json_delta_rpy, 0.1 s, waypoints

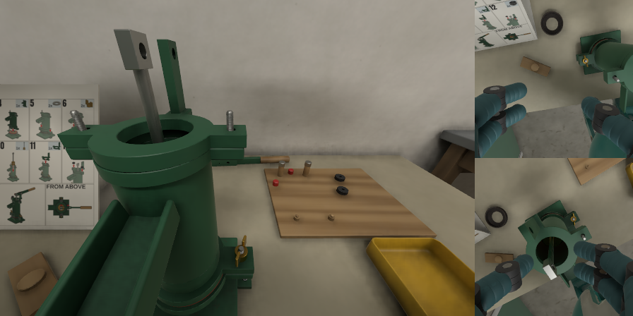R 366 48 372, 4 -2 -100, -46 -89 0, 38, tips 0 -28 145, 12 27 146, -12 27 146. L 369 240 383, 0 0 -100, -24 -97 0, 52, tips 0 35 145, 12 -33 146, -12 -35 146. Base. Head 0 30. Camera 199 1 310, 87 0 -50, 0 -100 0

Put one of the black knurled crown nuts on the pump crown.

{"right": {"position": {"x": 11.7, "y": -23.1, "z": -19.8}, "rotation": {"roll": 0.1, "pitch": 0.3, "yaw": 0.0}, "thumb": {"thumb_x": 0.0, "thumb_y": -0.3, "thumb_z": 0.1}, "index": {"index_x": 0.0, "index_y": -0.2, "index_z": 0.1}, "middle": {"middle_x": 0.0, "middle_y": 0.4, "middle_z": 0.1}}, "left": {"position": {"x": -0.3, "y": -1.0, "z": 0.9}, "rotation": {"roll": -0.3, "pitch": -0.1, "yaw": -0.1}, "grip": 0.42, "thumb": {"thumb_x": 0.0, "thumb_y": -0.3, "thumb_z": 0.0}, "index": {"index_x": 0.0, "index_y": -0.6, "index_z": -0.2}, "middle": {"middle_x": 0.0, "middle_y": 0.4, "middle_z": 0.0}}, "base": {"forward": 0.1, "left": -0.8, "turn_left": 0.0}, "head": {"pan": 0.3, "tilt": -0.1}}
